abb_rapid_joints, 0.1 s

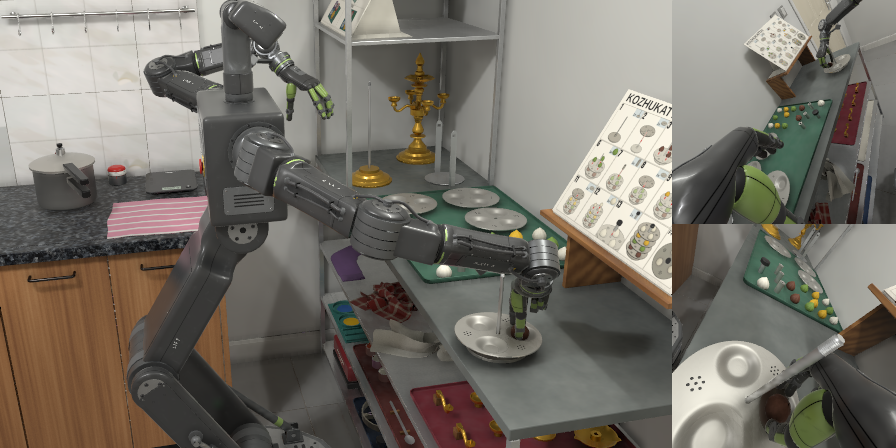R joints 71 60 -84 56 128 -69 -84, 513 -423 47, 0 2 -100, 39 92 2, 36, tips 15 21 124, 24 72 126, 6 72 125, -10 42 58, -22 40 52. L joints 78 129 -55 134 140 -64 -36, 231 343 313, 12 -11 -99, -72 67 -16, 96, tips 15 12 123, 21 -106 124, 4 -106 125, -13 -107 122, -28 -104 102. Torso joints 457. Base. Camera -121 -1633 800, 20 91 -37, 98 -22 -1
T_ROB_R: MoveAbsJ [71.2,60.5,-84.2,55.8,127.7,-68.5,-84.4], vmax, fine, tool0;
T_ROB_R: g_MoveTo 36.3;
T_ROB_R: Set_thumb [15.2,20.8,124.4];
T_ROB_R: Set_index [24.4,72.3,125.5];
T_ROB_R: Set_middle [5.7,71.9,125.4];
T_ROB_R: Set_ring [-9.8,41.9,58.1];
T_ROB_R: Set_little [-21.8,40.3,52.3];
T_ROB_L: MoveAbsJ [78.1,129.0,-54.7,133.6,139.9,-64.4,-36.1], vmax, fine, tool0;
T_ROB_L: g_MoveTo 96.0;
T_ROB_L: Set_thumb [15.0,12.0,123.1];
T_ROB_L: Set_index [21.1,-105.7,124.2];
T_ROB_L: Set_middle [4.0,-106.2,125.3];
T_ROB_L: Set_ring [-12.5,-106.9,121.5];
T_ROB_L: Set_little [-28.1,-104.4,102.2];
Set_torso [457.3];
Set_base [0.0,0.0,0.0];

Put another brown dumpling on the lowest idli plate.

T_ROB_R: MoveAbsJ [71.7,60.7,-84.0,56.1,127.4,-68.9,-83.8], vmax, fine, tool0;
T_ROB_R: g_MoveTo 39.8;
T_ROB_R: Set_thumb [15.0,18.8,124.4];
T_ROB_R: Set_index [24.4,72.5,125.5];
T_ROB_R: Set_middle [5.7,74.1,125.4];
T_ROB_R: Set_ring [-9.8,40.9,64.1];
T_ROB_R: Set_little [-20.8,39.3,58.3];
Set_base [0.0,-0.1,0.0];
